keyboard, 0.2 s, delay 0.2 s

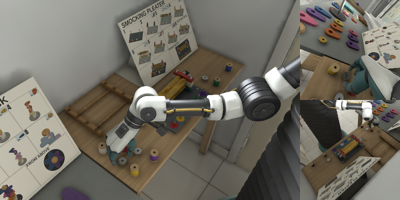R -64 761 480, 0 100 0, -79 0 -61, 24, tips 15 20 124, 15 74 126, 6 44 74, -10 40 66, -22 39 60. Base. Camera 789, 2 71 70, 100 -3 0

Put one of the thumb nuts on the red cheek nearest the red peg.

-
